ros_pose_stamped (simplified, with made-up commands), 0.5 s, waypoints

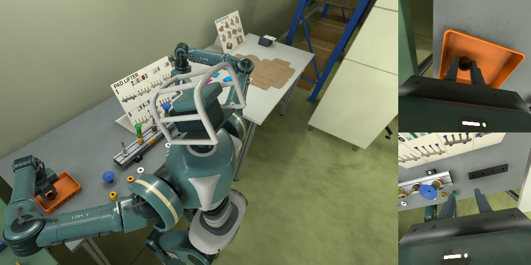R 407 -369 1041, 0 0 -100, 1 -100 0, 46. L 510 364 845, 0 -1 -100, 3 -100 1, 26. Base. Camera -217 431 1734, 37 -60 -71, -81 -58 7
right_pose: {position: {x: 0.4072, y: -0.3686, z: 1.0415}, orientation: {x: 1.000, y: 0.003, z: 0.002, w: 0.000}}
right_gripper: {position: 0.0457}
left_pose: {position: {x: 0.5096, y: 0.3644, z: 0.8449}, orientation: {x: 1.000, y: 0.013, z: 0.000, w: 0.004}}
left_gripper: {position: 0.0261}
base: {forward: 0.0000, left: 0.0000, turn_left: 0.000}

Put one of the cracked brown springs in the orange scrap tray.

right_pose: {position: {x: 0.4073, y: -0.3687, z: 1.0415}, orientation: {x: 1.000, y: 0.002, z: 0.002, w: 0.000}}
left_pose: {position: {x: 0.5096, y: 0.3644, z: 0.8439}, orientation: {x: 1.000, y: 0.013, z: 0.001, w: 0.003}}
left_gripper: {position: 0.0372}
base: {forward: -0.0001, left: 0.0000, turn_left: 0.000}
